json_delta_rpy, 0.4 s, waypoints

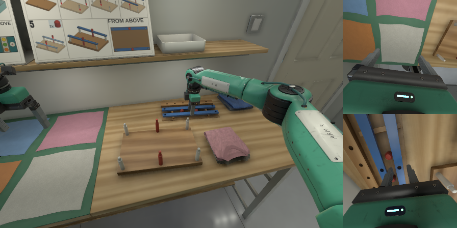R 776 -196 45, 1 0 -100, -100 0 -1, 39. L 529 403 220, 0 0 -100, 1 -100 0, 110. Base. Head -7 38. Camera 142 -9 528, 78 -9 -62, -12 -99 0

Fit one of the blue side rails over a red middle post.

{"right": {"position": {"x": 1.1, "y": 0.6, "z": -20.4}, "rotation": {"roll": 0.0, "pitch": 0.2, "yaw": -1.2}}, "left": {"position": {"x": -0.1, "y": 0.3, "z": -0.1}}}
